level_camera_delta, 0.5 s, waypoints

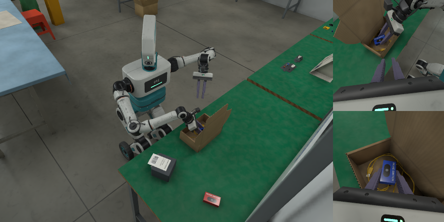R 303 1155 944, 66 75 5, 8 0 -100, 49. L 279 1012 1141, -4 84 -54, -100 0 8, 24. Base. Camera 2004, 3 71 70, 100 -4 0

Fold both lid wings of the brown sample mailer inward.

R500501500500500500518 L500500500 B500500500
